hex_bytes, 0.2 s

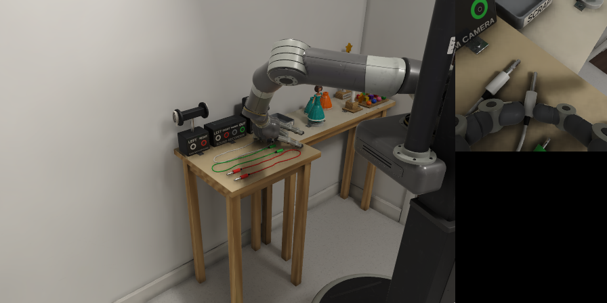R 176 694 1388, 33 76 57, 93 -15 -33, 8, tips 0 -19 156, 30 117 164, 0 12 159, -30 117 164. Camera 703, -2 47 88, 100 4 0

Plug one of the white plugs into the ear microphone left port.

82E80B7D1800800800FFF8008167F48007CD81F8007E67EA8007CF81E
